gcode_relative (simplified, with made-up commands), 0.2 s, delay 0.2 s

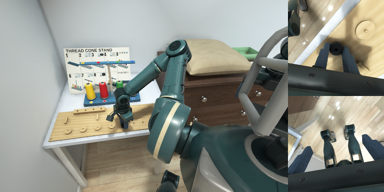R 352 -20 1063, 0 0 -100, 0 -100 0, 110. L 152 473 789, 0 0 -100, 34 94 0, 28. Base. Camera -216 168 1417, 66 35 -66, 50 -87 4

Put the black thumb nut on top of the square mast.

T2 G91 G1 X16.1 Y20.7 Z32.5 A-0.1 B-0.2 C7.4 S19.2
